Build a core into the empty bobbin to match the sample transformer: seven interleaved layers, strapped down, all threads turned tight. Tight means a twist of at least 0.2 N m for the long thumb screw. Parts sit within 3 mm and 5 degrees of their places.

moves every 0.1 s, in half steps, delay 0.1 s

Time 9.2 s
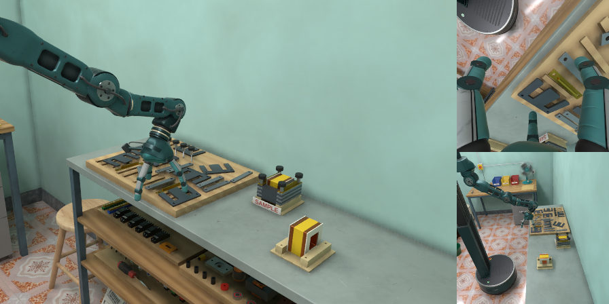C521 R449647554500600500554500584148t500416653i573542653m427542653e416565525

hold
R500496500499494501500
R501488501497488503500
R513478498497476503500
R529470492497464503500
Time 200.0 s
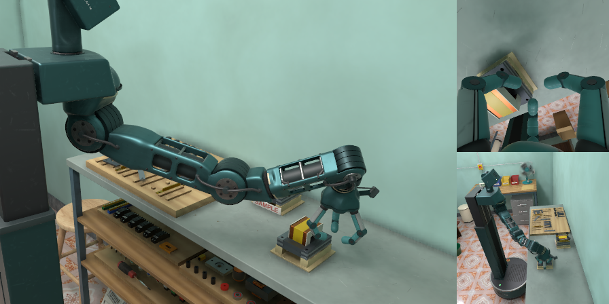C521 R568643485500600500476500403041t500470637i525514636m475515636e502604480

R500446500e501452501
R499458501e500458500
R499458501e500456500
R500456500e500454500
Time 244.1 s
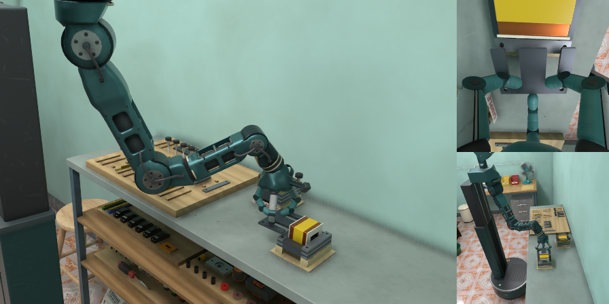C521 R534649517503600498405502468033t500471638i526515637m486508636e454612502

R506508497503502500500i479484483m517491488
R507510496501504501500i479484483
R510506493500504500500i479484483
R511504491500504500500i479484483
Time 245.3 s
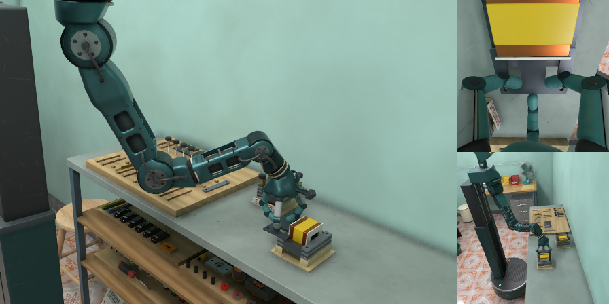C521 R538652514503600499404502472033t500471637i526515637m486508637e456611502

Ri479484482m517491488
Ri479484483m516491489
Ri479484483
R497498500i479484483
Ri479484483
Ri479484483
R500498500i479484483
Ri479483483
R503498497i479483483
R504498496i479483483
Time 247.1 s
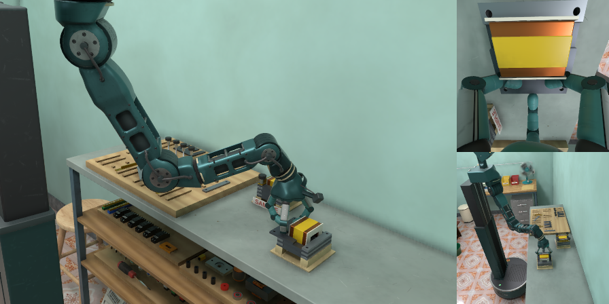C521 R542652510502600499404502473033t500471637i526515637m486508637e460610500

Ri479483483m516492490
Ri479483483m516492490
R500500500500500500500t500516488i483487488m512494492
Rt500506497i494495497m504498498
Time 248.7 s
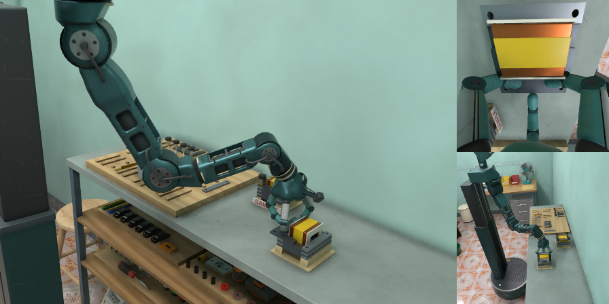C521 R542651510502600499404502473034t500471638i526515638m486508637e460610500

R481488518
R475494524502496504500t500499499m495503500
R471504525m490506500
R473512524500496503500t500500499
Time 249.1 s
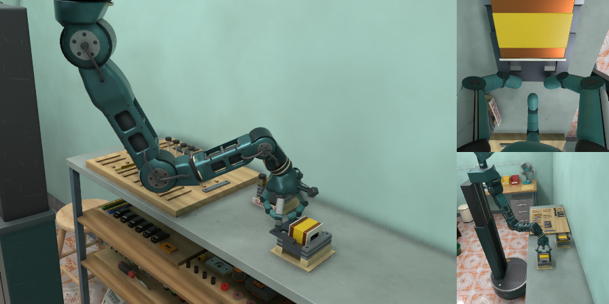C521 R538649514501600500404501471034t500471637i524514636m484509637e458610501

R482516516t500502500
R495514506t500501500
R504512496
R514508488
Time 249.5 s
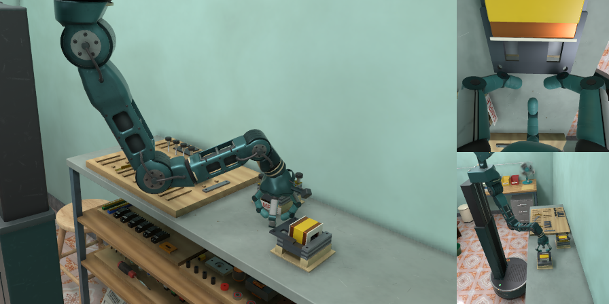C521 R535652517500600500405500470039t500472637i524514636m476514637e455612502

R521504481500502500500
R523502478500504500500i501500500
R521500481
R518500484
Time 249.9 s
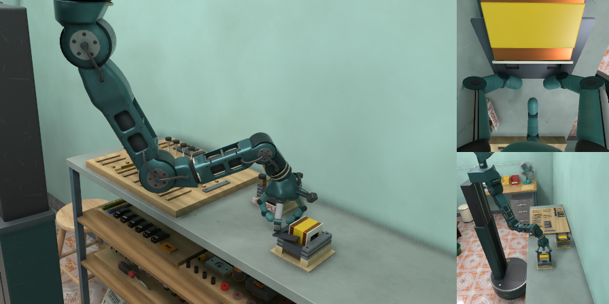C521 R539653513500600500404500471039t500472636i524514636m476514637e457611501

R511504488i501501501
hold
R501508496t500498502
hold
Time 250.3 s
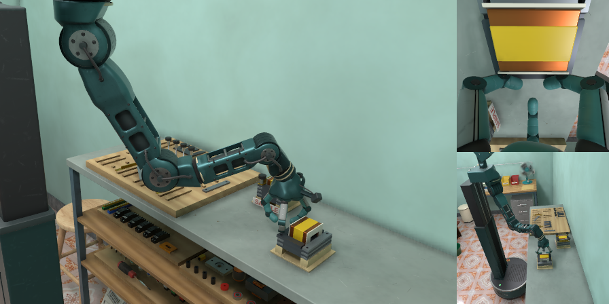C521 R540652511501600500404500471038t500473635i524514635m476514637e460610501

Ri502501502
hold
Rt500497502
hold
Rt500497503i503502503
hold
Rt500497503
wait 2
R500506500t500495502i504502502m499501499
R494504503i505503502
R488498510501498501500
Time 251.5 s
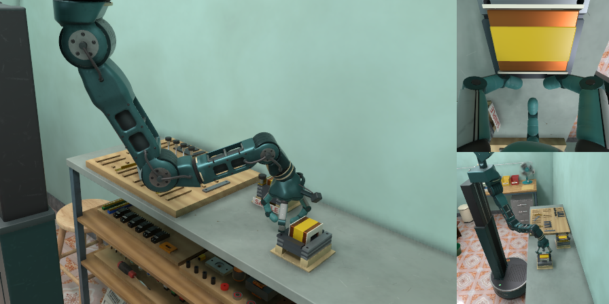C521 R540652511501600500404501471039t500472636i524514637m476514637e459610501

R477490519501494501500t500497502
R457482534501486501500t500501500i499500499
R437482548500476500500t500503498i497499498
R420486562500468500500
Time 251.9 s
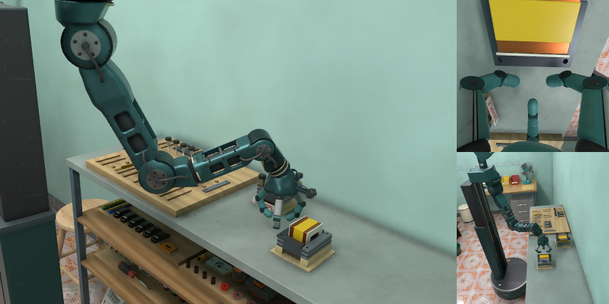C521 R535650515500600500406500467046t500468639i528516638m475515636e456611501

R411492570499462501500
R406496571500456503500
R405498573501454501500
R405498573501452501500
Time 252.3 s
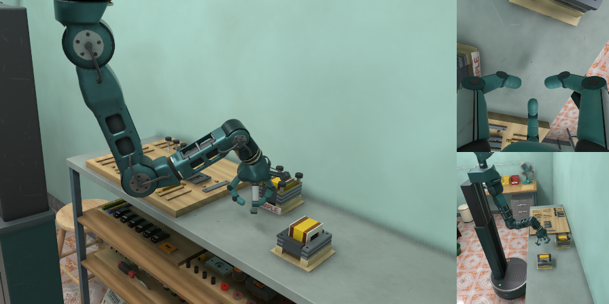C521 R517648529501600500418500442042t500470636i526515636m475515636e444616503

R404498574500450503500
R404498574500448503500
R404498574501446501500
R404496574501444501500
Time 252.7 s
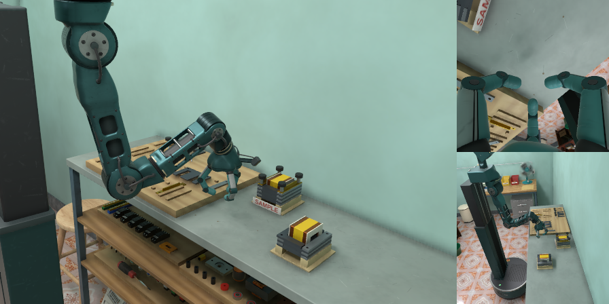C521 R496647545500600499444500417042t500470636i526515636m475515636e433618503

R404496574501442501500
R404498574500442503500
R404498574500442503500
R404496574501442501500
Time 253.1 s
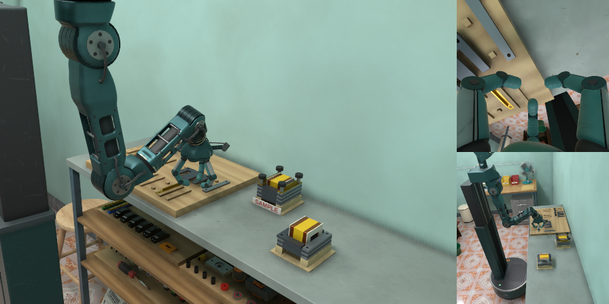C521 R476647560501600499483499401042t500470636i526515636m475515636e429618504

R404496574501442501500
R405496576500442503500
R405496576500444503500
R404496577503446503500
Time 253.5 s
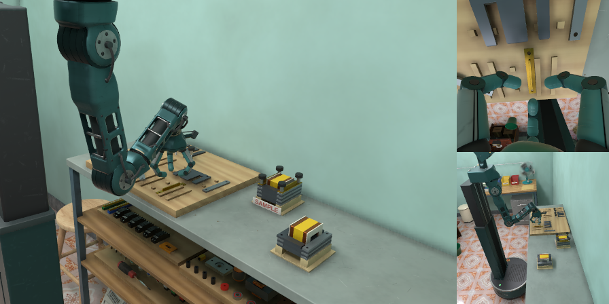C521 R455646576501600499526499403042t500470636i526515636m475515636e428618509

R404496574501448501500
R412496568500452503500
R424498561500460503500
R445498544501472501500
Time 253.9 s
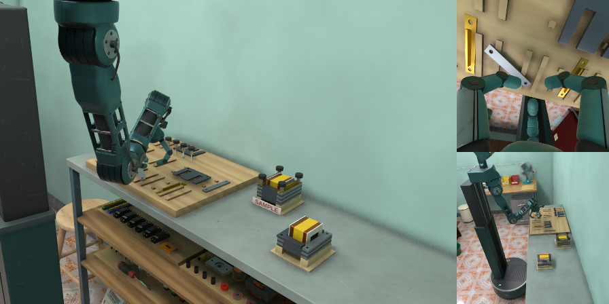C521 R435645591501600499560499420042t500470636i526515636m475515636e428615520

R466498528501482501500
R483498512
hold
R500500500501500501500
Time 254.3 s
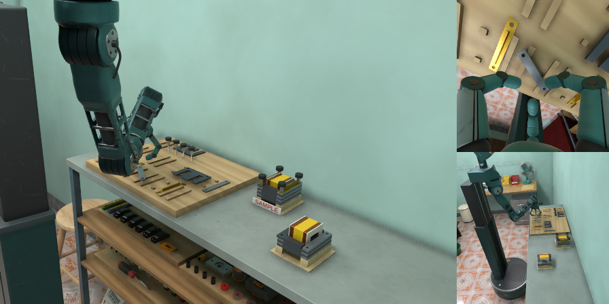C521 R427645598501600499571499430042t500470636i526515636m475515636e427613526

hold
hold
hold
hold
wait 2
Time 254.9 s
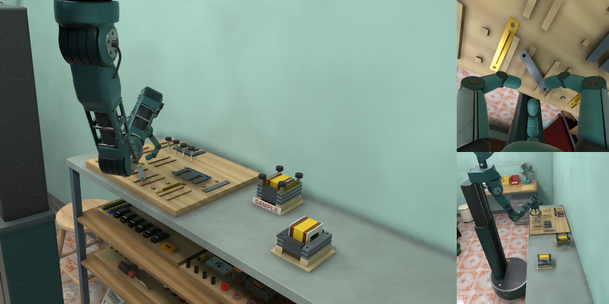C521 R427645598500600500571500430042t500470636i526515636m475515636e427614526

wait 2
R500506500
R501516499
R501528499
R500534500
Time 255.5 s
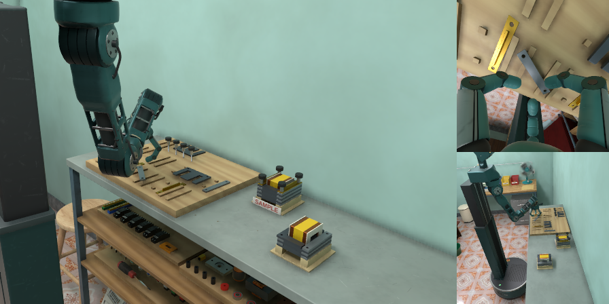C521 R427647597500600500571500430042t500470636i526515636m475515636e427614525

R500538500
R500538500
R500532500
R500522500
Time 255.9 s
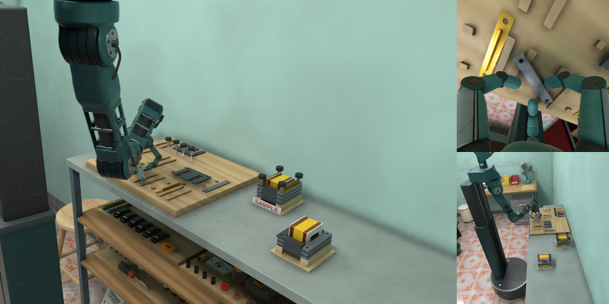C521 R427655597500600500571500430042t500470636i526515636m475515636e427615523

R500512500
R500506500
R500502500
hold
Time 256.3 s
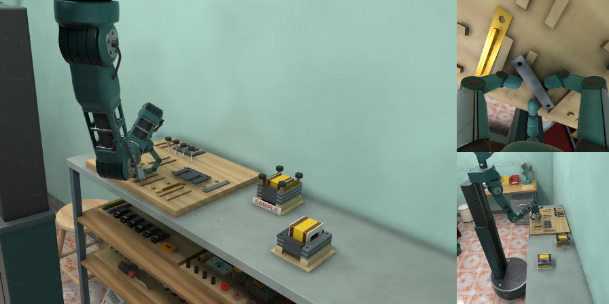C521 R427658597500600500571500430042t500470636i526515636m475515636e426615522

hold
Rt500504500i498499500m502499500
Rt500506500i496498500m504498500
Ri496498500
Rt500504500i496498500m504498500
Ri496498500m504498500
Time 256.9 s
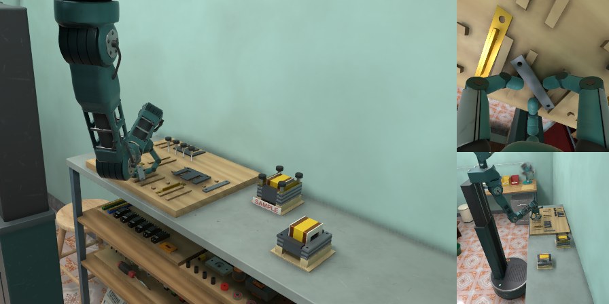C521 R427658597500600500571500430034t500475636i523513636m478513636e426615522

Rt500502500i496498500m504498500
Rt500503500i496498500m504498500
Rt500503500i496497500m504498500
Rt500504500i500500499m504498500
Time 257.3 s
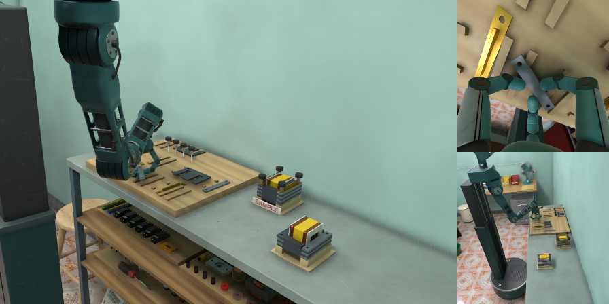C521 R427658597500600500571500430027t500478637i519511637m482511636e426615522

Rt500504500m504497500
Rt500499500m505497500
Rt500502498i495497497m504498497
Rt500508494i486492492m511494491
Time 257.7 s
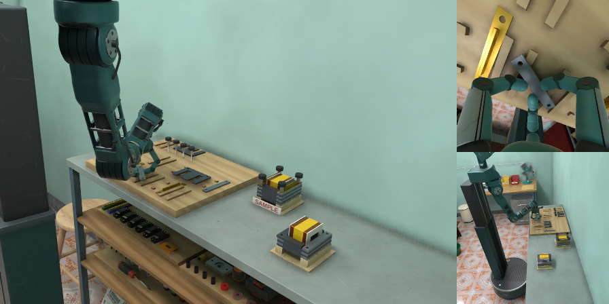C521 R427657597500600500571500430023t500482637i520512636m485509637e426615522

Rt500515490i479488485m518490484
Rt500515489i477487482m520489482
Rt500510493i478487484m516491486
Rt500508494i475485481m515491487
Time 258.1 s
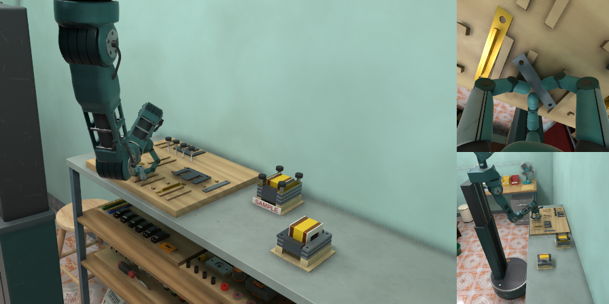C521 R427657597500600500571500430015t500488632i522513637m490506633e426615522

Rt500503499m511494492
Ri476486479m511494493
hold
R499502499
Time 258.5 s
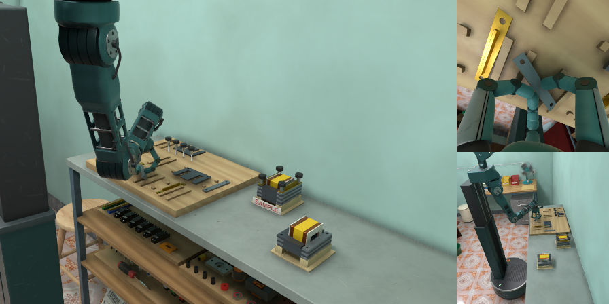C521 R427657598500600501571500430010t500492628i520512638m493504629e426615522

R499494499499498501500
R509482503499496501500i476486478
R523470510500492500500t500502501i478487480m509495495
R550468519501488499500t500499503i482490484m506497498
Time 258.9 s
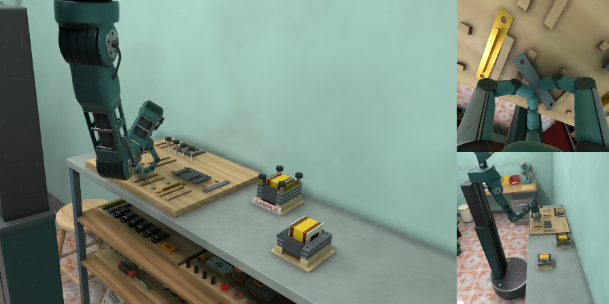C521 R428655598500600500572500431009t500492628i519511639m493504629e427615523

R575472526503482500500t500500502i481489483m507496497
R597476530503476500500t500501501i479488480m508495495
R611480530503474497500t500503499i477487478m510494493
R618482525504476496500i476486477m511494492
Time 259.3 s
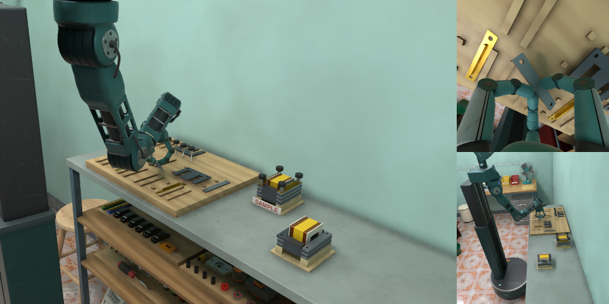C521 R442649603500600502581501441009t500492628i519511640m493504629e434610532

R620482518504476496500
R621482511505476494500
R620482506507476493500m511494493
R622482498507478490500
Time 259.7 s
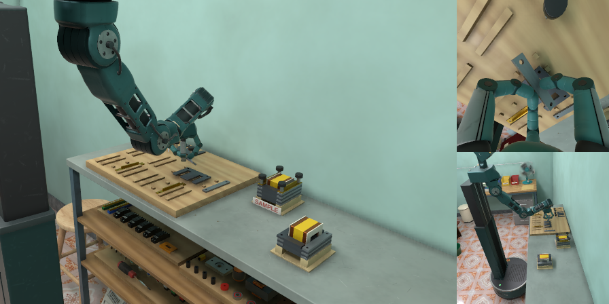C521 R468646607502600506590500456008t500492628i518511640m493504629e448601541

R620480491507478490500
R618478484508478488500
R617478477507478487500
R615478470505478483500
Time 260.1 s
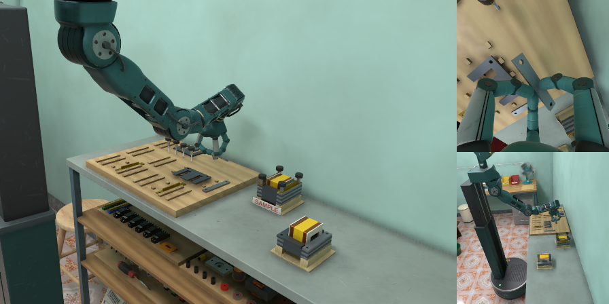C521 R494642606508599512596496472008t500492628i518511640m493504629e463591545

R612476465504476481500
R610474458504476481500
R607474452502476480500
R604474444501476479500
